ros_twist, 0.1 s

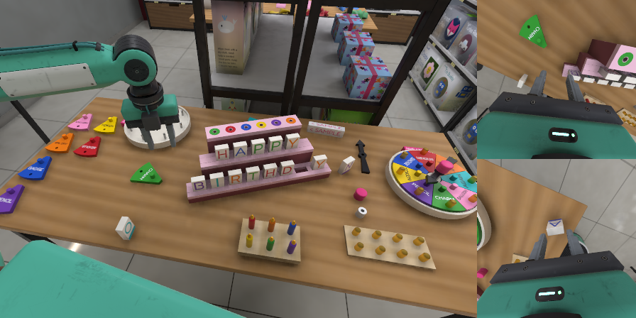R 441 -521 882, 0 0 -100, -77 -63 0, 42. L 470 335 987, 0 1 -100, 50 -87 -1, 42. Base. Camera 129 24 1389, 64 21 -74, 31 -95 0

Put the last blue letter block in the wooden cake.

right_twist: {linear: {x: 0.002, y: -0.009, z: -0.010}, angular: {x: 0.00, y: 0.00, z: 0.00}}
right_gripper: {position: 0.042}
left_twist: {linear: {x: 0.000, y: 0.000, z: 0.000}, angular: {x: 0.00, y: 0.00, z: 0.00}}
left_gripper: {position: 0.042}
cmd_vel: {linear: {x: 0.000, y: 0.000}, angular: {z: 0.00}}
